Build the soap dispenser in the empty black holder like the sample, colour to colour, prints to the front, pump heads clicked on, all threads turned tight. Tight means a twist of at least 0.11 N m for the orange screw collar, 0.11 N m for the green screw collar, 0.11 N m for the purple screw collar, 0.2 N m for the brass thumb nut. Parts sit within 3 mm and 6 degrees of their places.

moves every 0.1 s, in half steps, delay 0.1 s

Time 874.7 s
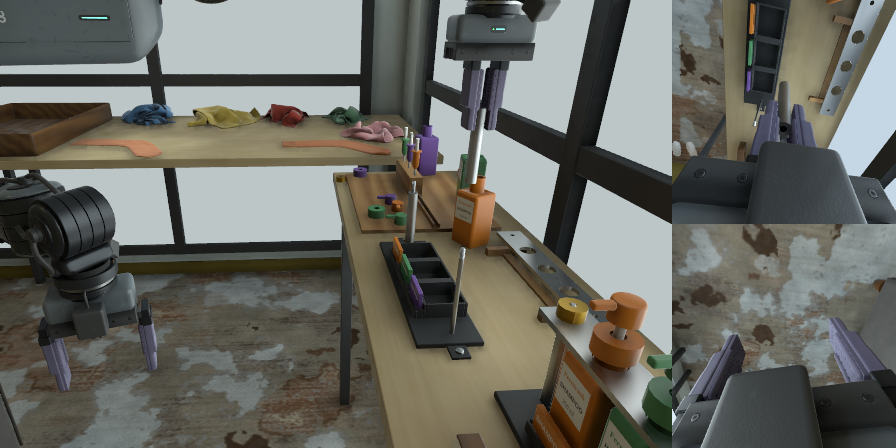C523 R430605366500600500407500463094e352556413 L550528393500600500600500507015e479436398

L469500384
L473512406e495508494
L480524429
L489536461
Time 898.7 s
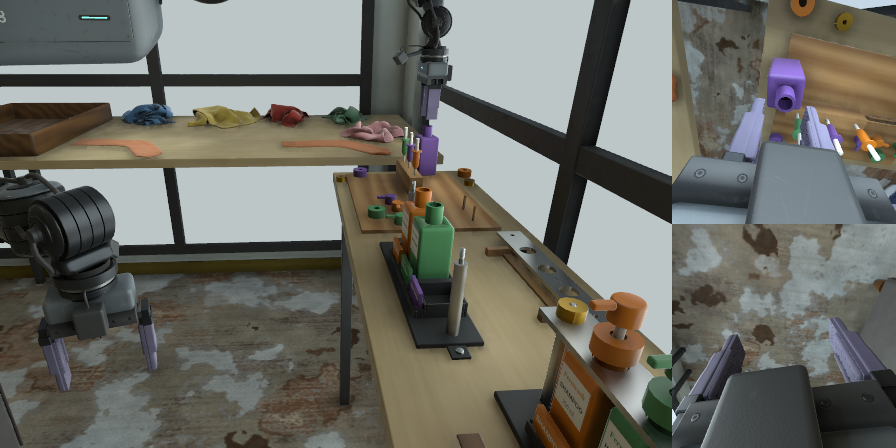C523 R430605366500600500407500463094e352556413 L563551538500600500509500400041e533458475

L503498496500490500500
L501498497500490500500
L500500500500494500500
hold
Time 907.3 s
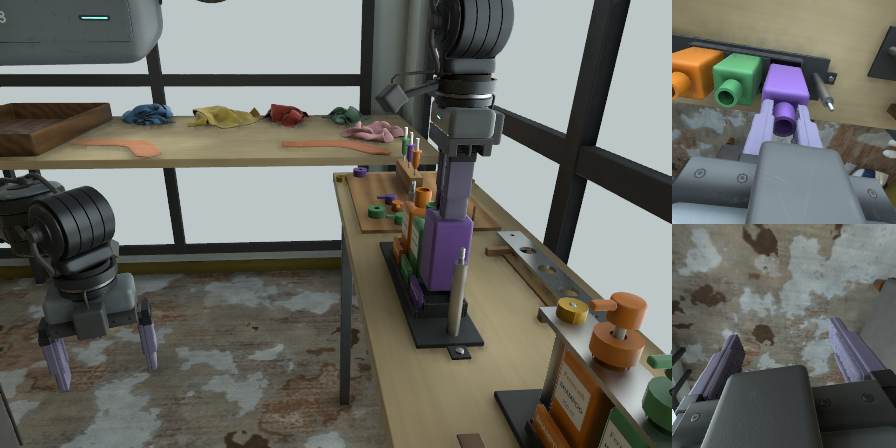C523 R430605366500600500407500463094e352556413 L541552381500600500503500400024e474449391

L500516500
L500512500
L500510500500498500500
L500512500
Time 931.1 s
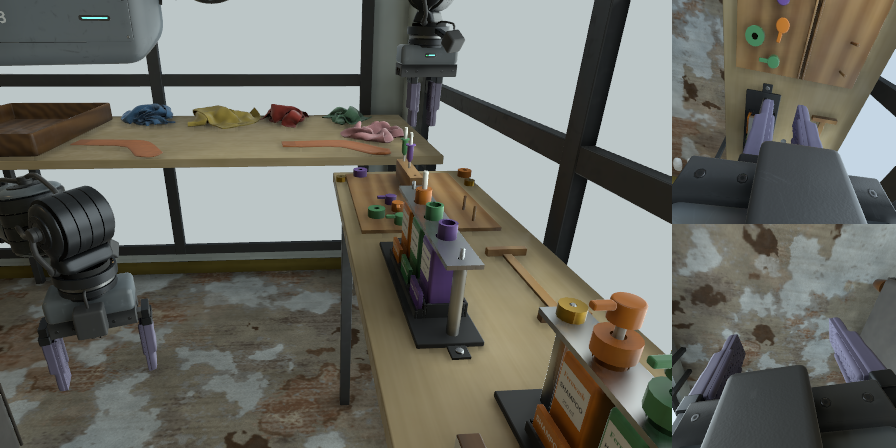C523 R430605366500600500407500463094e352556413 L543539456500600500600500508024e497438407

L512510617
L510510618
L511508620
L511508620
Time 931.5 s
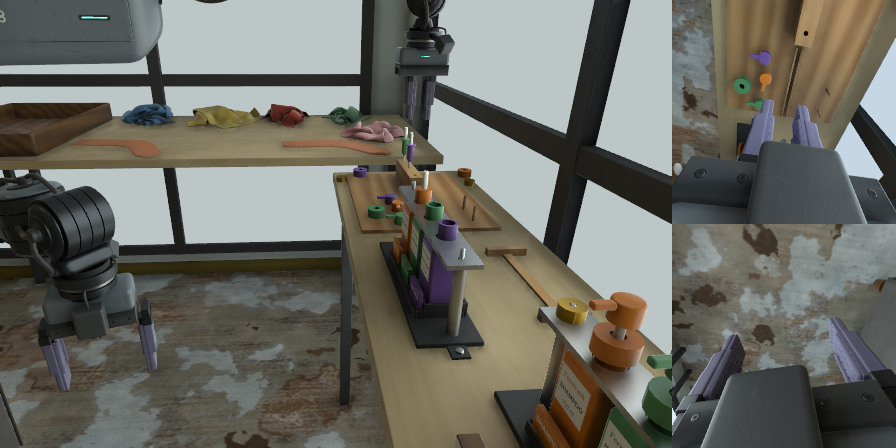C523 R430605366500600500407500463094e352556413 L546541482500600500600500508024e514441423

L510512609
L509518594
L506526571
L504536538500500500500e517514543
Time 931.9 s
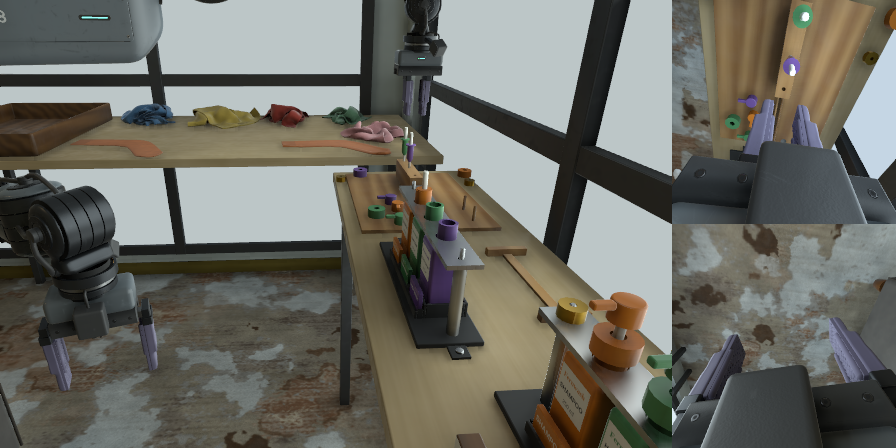C523 R430605366500600500407500463094e352556413 L549544507500600500600500508024e526446442

L501530515
L502514504
hold
hold
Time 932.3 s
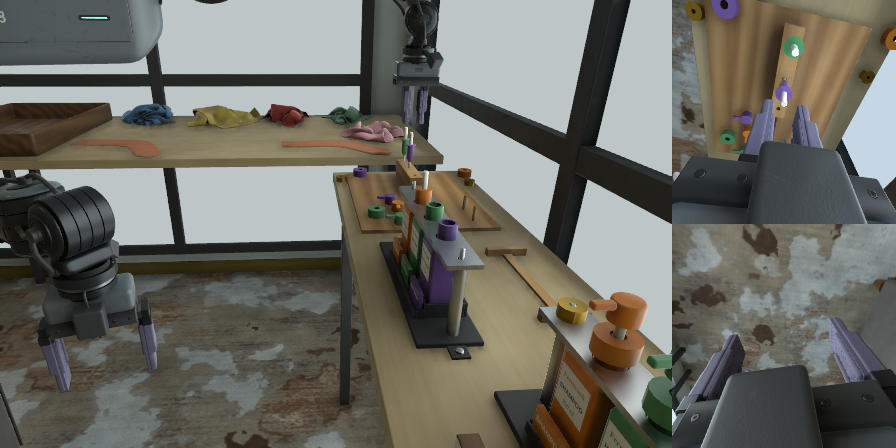C523 R430605366500600500407500463094e352556413 L549549512500600500600500508024e528448449

hold
L499512498
L498524496
L497538499
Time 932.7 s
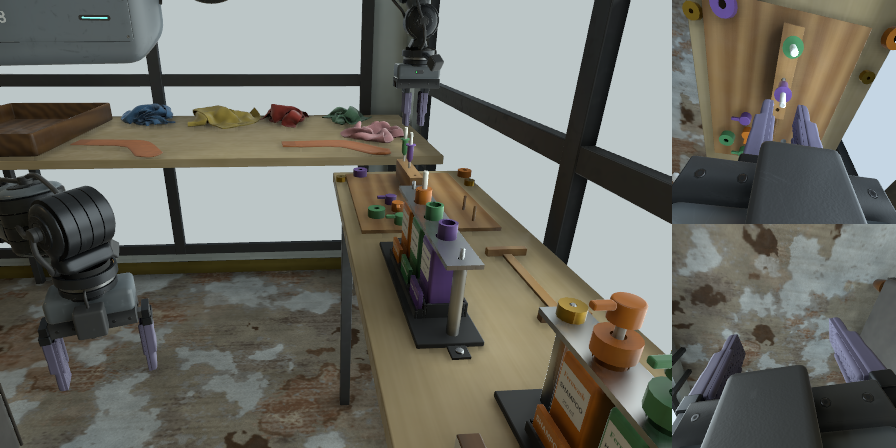C523 R430605366500600500407500463094e352556413 L549551512500600500600500508024e528448449

L498546501
L500540500
L500528500
L500514500
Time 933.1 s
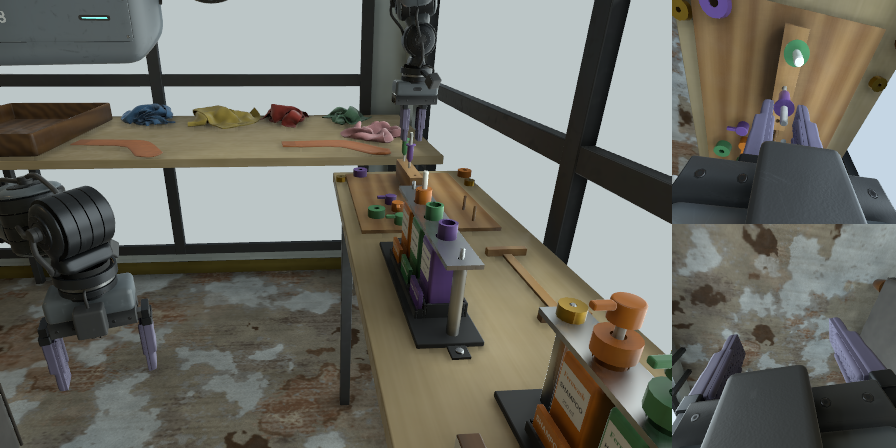C523 R430605366500600500407500463094e352556413 L549560512500600500600500508024e530452451

L500504500
hold
hold
L500500500500500500476
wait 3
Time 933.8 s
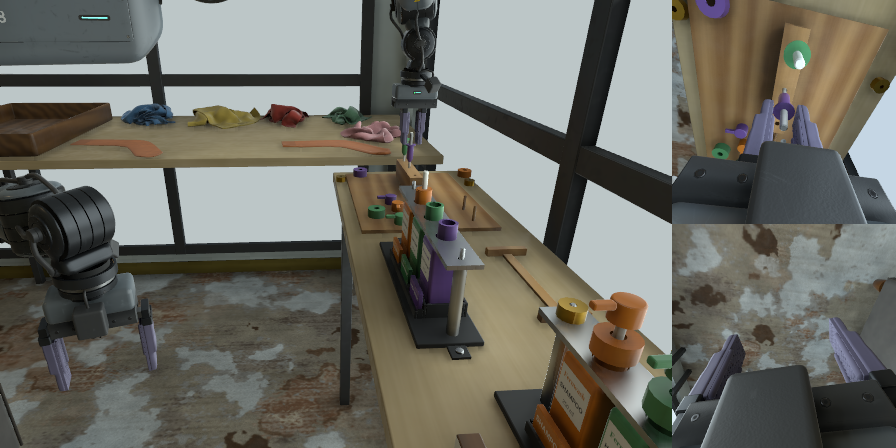C523 R430605366500600500407500463094e352556413 L549561512500600500600500508018e530453451

hold
hold
L500492500
L500478500
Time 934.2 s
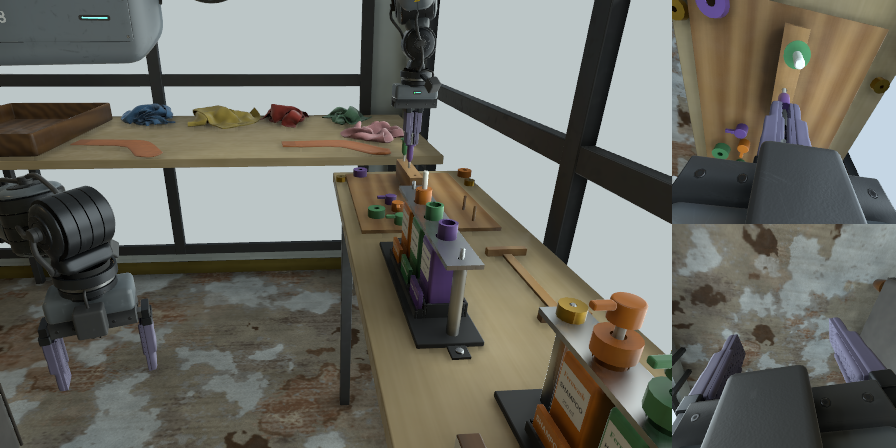C523 R430605366500600500407500463094e352556413 L549561512500600500600500508007e530453451

L500468500
L502464499
L499462498
L500462500
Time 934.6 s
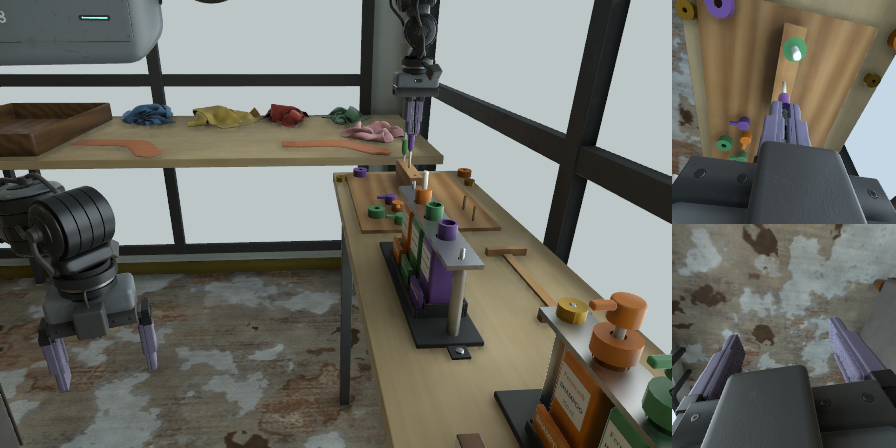C523 R430605366500600500407500463094e352556413 L549554512500600500600500508007e529451450

L501454497
L500440491
L497440468
L496454435
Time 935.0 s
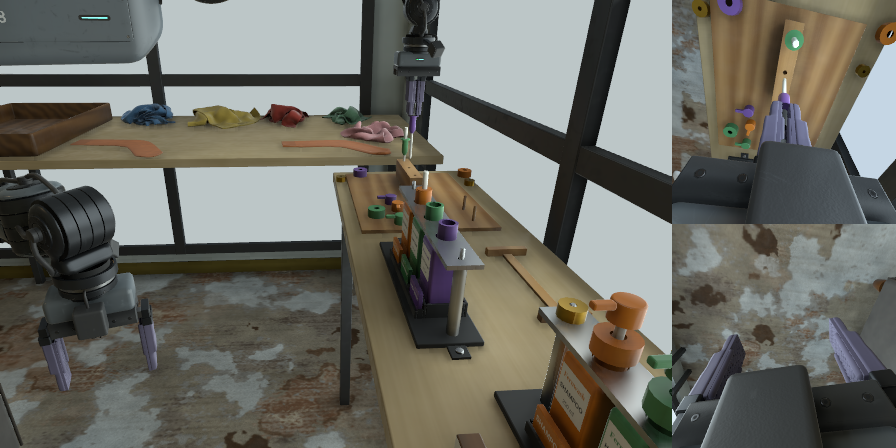C523 R430605366500600500407500463094e352556413 L549542510500600500600500508007e527446446

L497466405
L495472386
L493474378e434472408
L492474377e427472416
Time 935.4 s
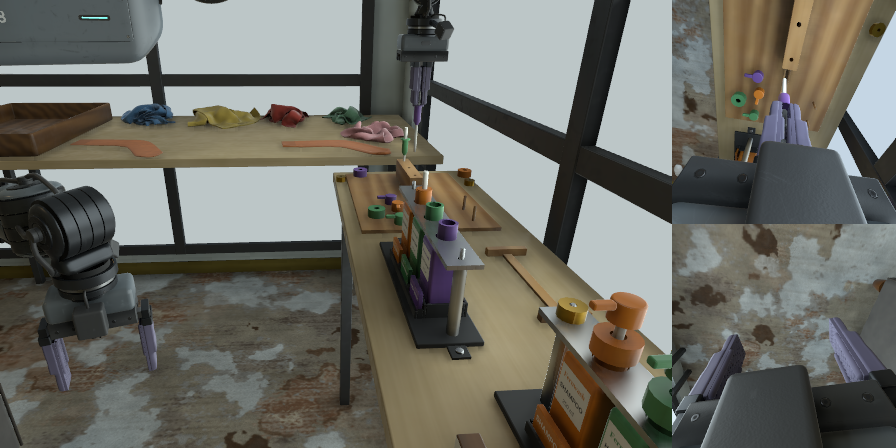C523 R430605366500600500407500463094e352556413 L547534488500600500600500508007e517441429

L493474378
L496474379
L496474379
L495472377
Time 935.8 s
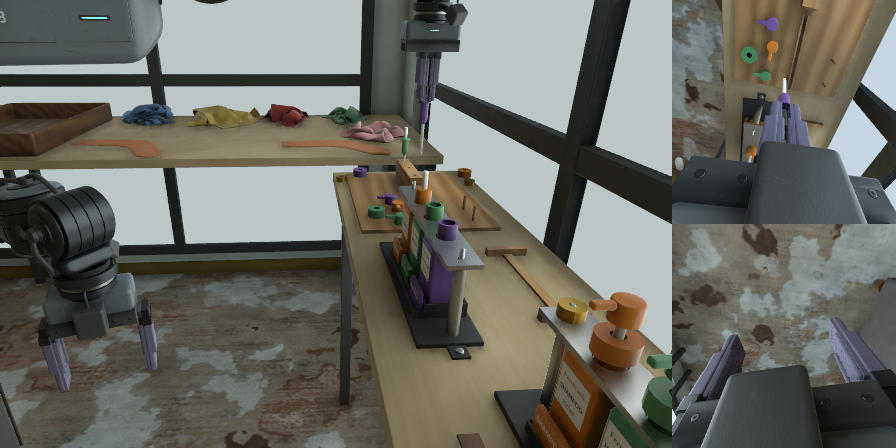C523 R430605366500600500407500463094e352556413 L546528461500600500600500508007e500436411

L493474378e421474463
L493474378e425456484
L495472377e432464489
L495472377e442482487
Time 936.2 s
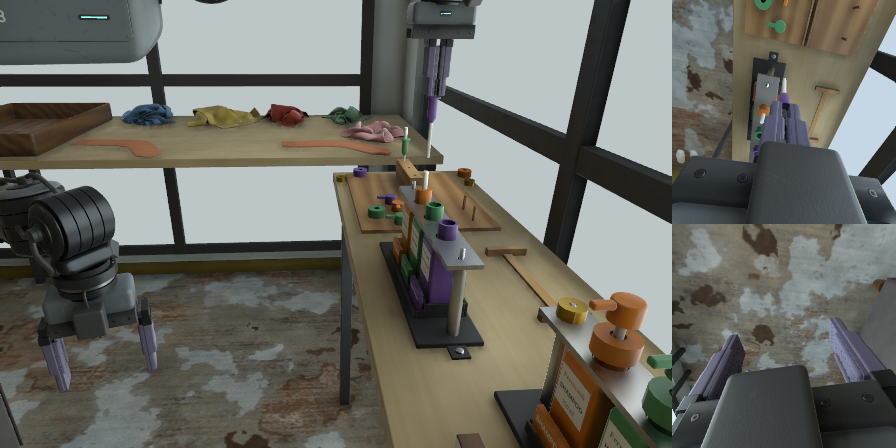C523 R430605366500600500407500463094e352556413 L544522434500600500600500508007e482430403

L495480377e455494487
L494490376e465498488
L494498376e477504489
L494502376e487508491
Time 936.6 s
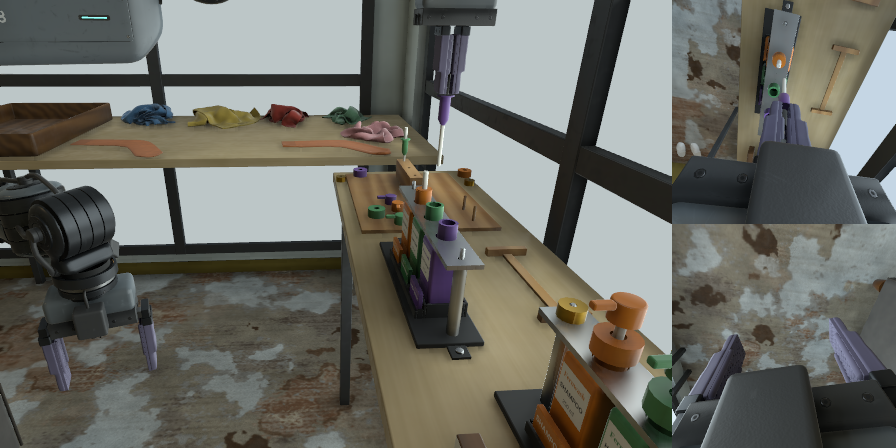C523 R430605366500600500407500463094e352556413 L542519406500600501600500508007e471427400

L496508388e496512491
L496518411e504514491
L497530441
L499540471
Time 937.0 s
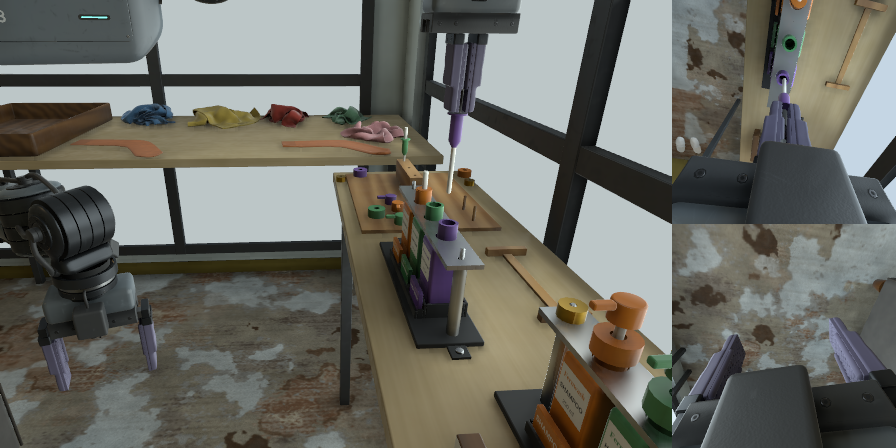C523 R430605366500600500407500463094e352556413 L541522383500600500600500508007e470430398

L500536491
hold
hold
L501500502
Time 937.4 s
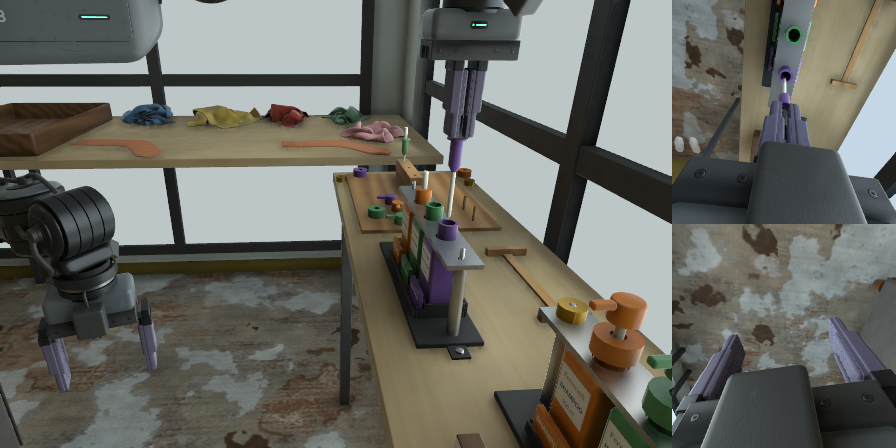C523 R430605366500600500407500463094e352556413 L540527381500600500600500508007e471434396

hold
L501508502
L502518504
L502536504
L501552502
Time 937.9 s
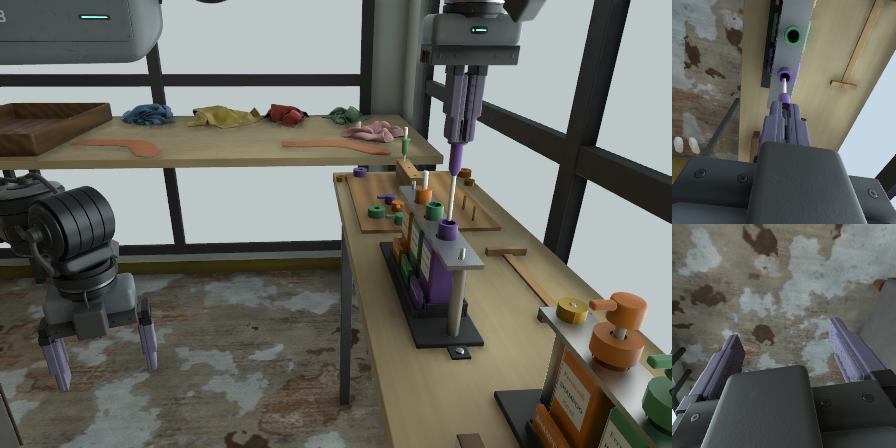C523 R430605366500600500407500463094e352556413 L541529381500600500600500508007e471435396

L500560500
L500558500
L500550500
L500536500
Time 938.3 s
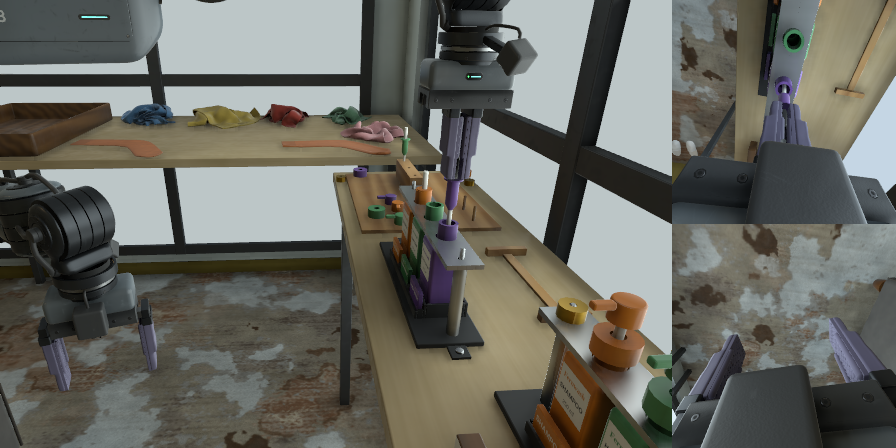C523 R430605366500600500407500463094e352556413 L541542382500600500600500508007e473442393

L500532500
L500536500
L500536500
L500530500
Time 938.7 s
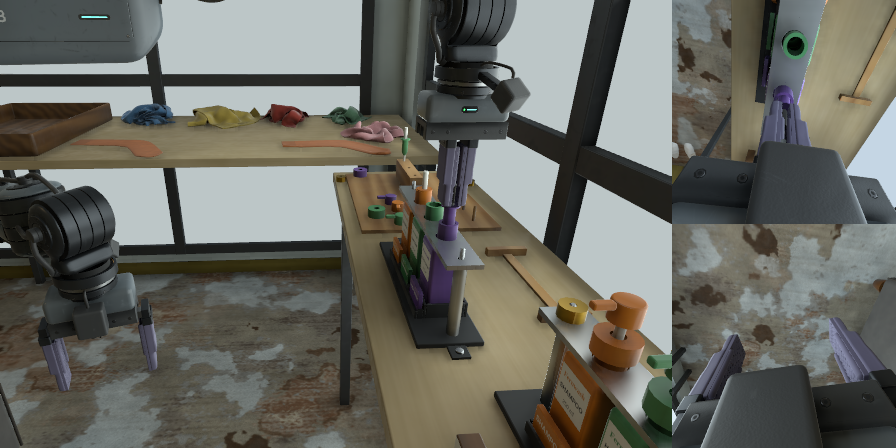C523 R430605366500600500407500463094e352556413 L541550382500600500600500508007e475447391

L500520500
hold
hold
L500500500500500500517
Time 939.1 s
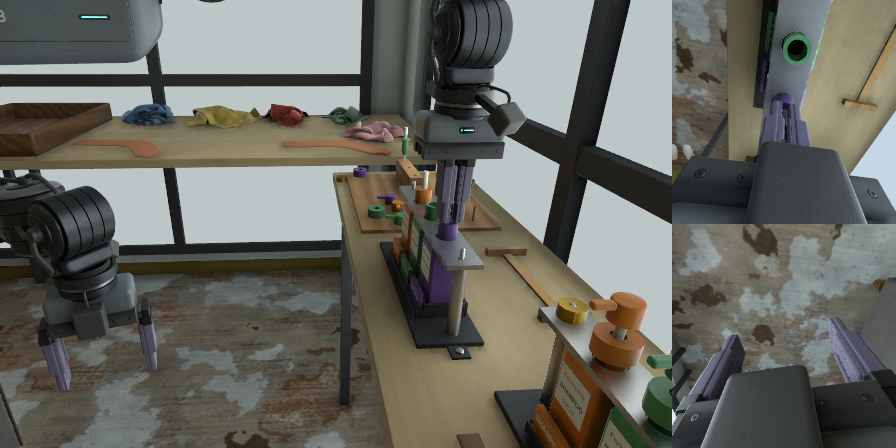C523 R430605366500600500407500463094e352556413 L541555382500600500600500508007e475450391

hold
hold
hold
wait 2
L500496500
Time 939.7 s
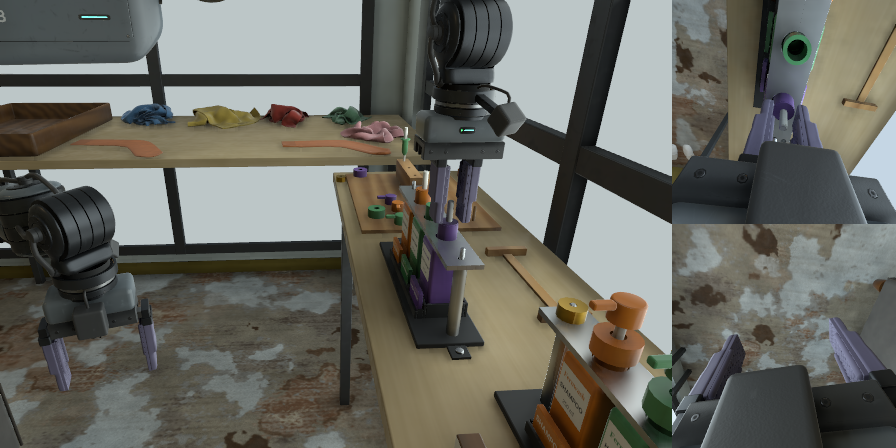C523 R430605366500600500407500463094e352556413 L541555382500600500600500508024e475450391

L500478500e501482506
L500456500e494468510
L502428504e488456513
L501412511e486448516
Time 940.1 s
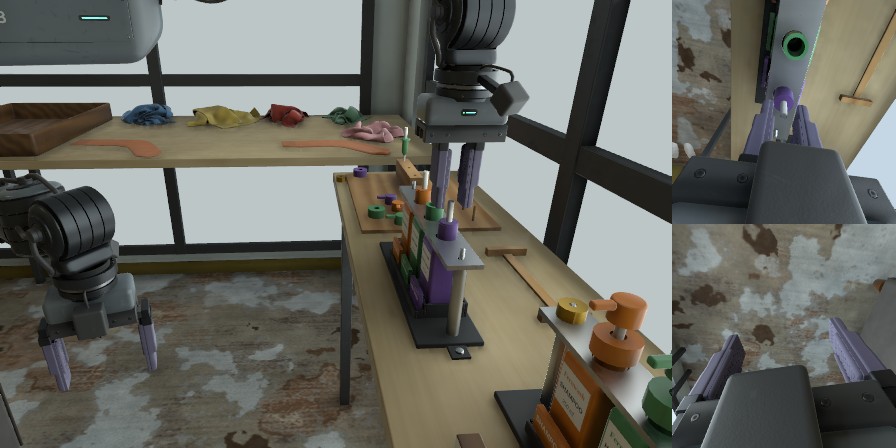C523 R430605366500600500407500463094e352556413 L541548382500600500600500508024e475446392

L502430535
L503460564
L503484595
L504496616
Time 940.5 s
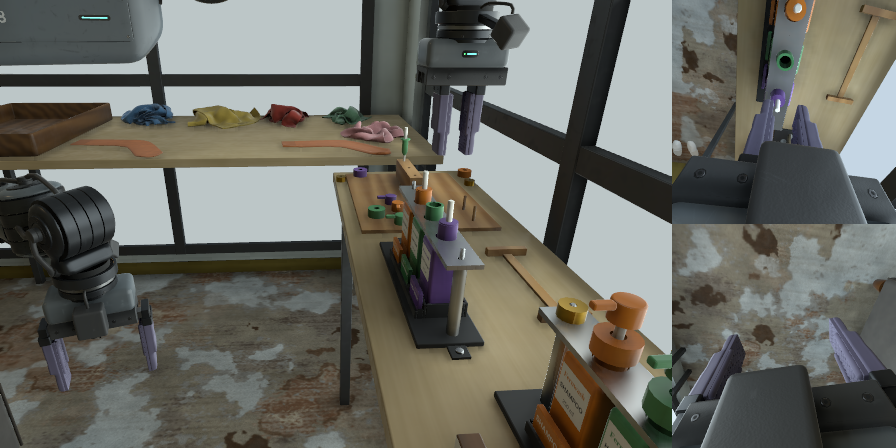C523 R430605366500600500407500463094e352556413 L541534392500600500600500508024e472437395

L504500625
L504502625e532494515
L504504625e543496519
L505506627e555502524
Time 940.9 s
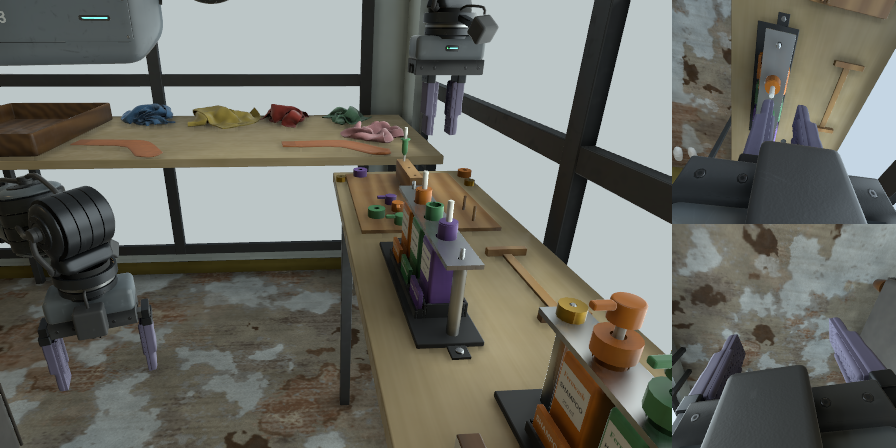C523 R430605366500600500407500463094e352556413 L543535420500600499600500508024e477436397

L504508628e559504529
L503508626e564506533
L504508625e570508541
L506508624e574510550
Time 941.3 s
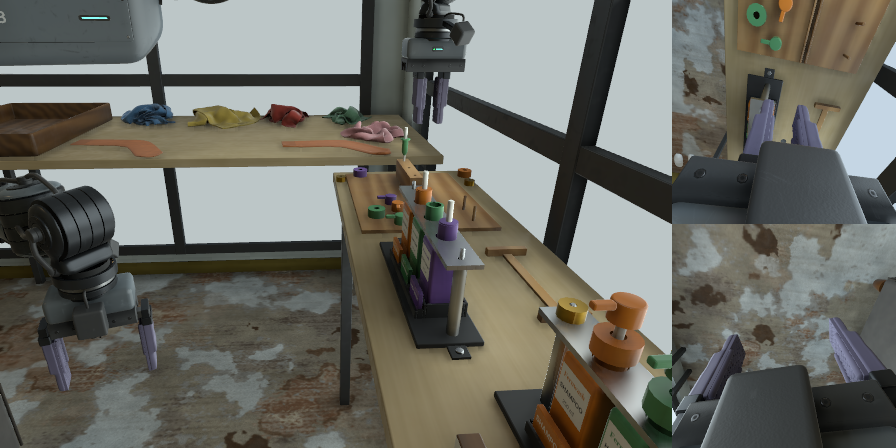C523 R430605366500600500407500463094e352556413 L544536448500600500600500508024e490436403

L504508625e576510558
L504508625e576512567
L504508625e573516575
L504508625e569514584
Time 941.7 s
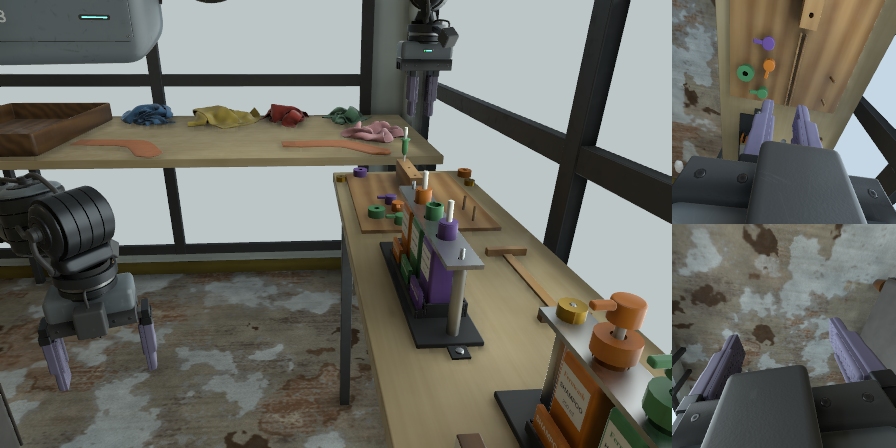C523 R430605366500600500407500463094e352556413 L546538476500600500600500508024e507439416

L504508625e564516591
L504508625e556518595
L504508625e549518603
L505508623
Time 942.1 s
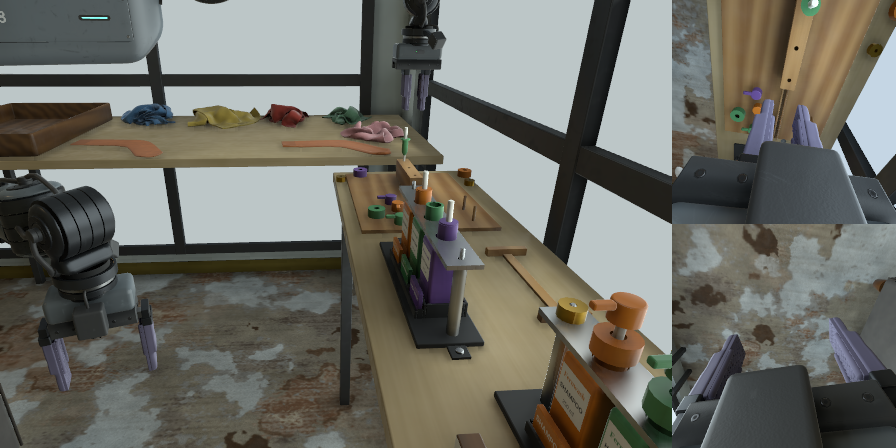C523 R430605366500600500407500463094e352556413 L547540504500600500600500508024e522442437

L504518606
L504530583
L501538551
L500540522
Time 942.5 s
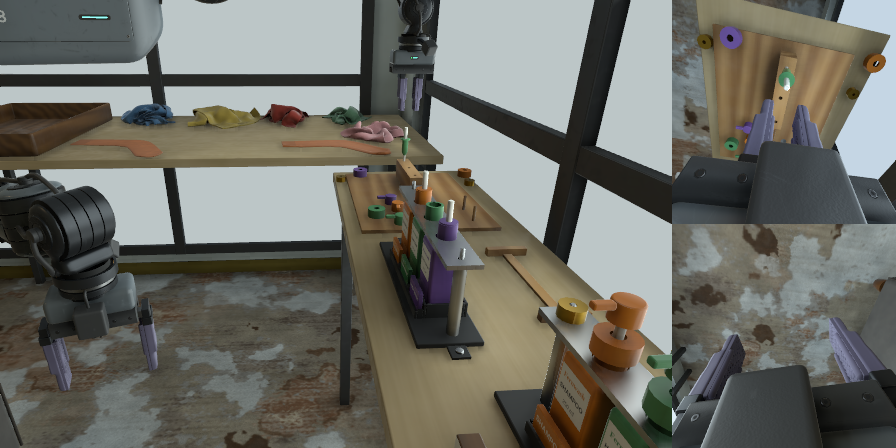C523 R430605366500600500407500463094e352556413 L548545526499600500600501508024e530448458

L501526506
hold
hold
L500500500
L500502500
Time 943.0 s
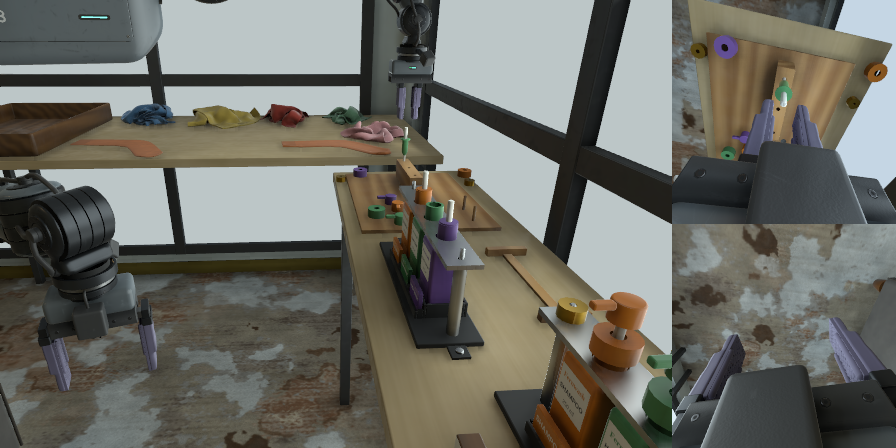C523 R430605366500600500407500463094e352556413 L548549527500600500600500508024e531451462

L499512498
L501524497
L501538497
L500546500
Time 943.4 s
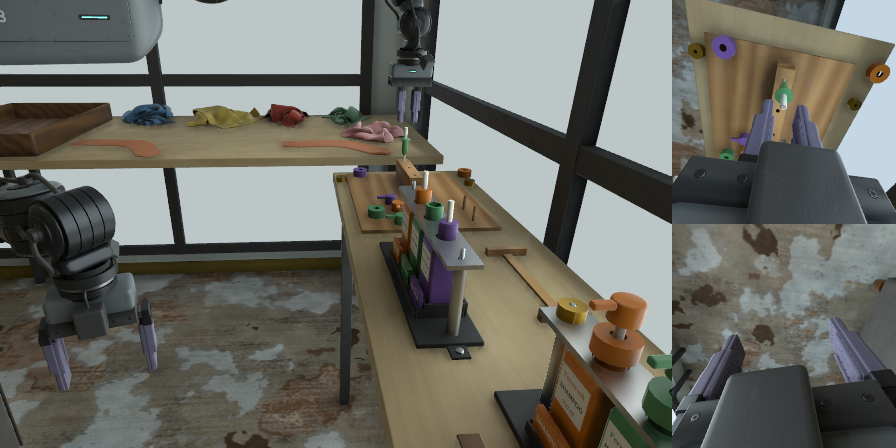C523 R430605366500600500407500463094e352556413 L548552527500600500600500508024e531451462

L500540500
L500528500
L500514500
hold
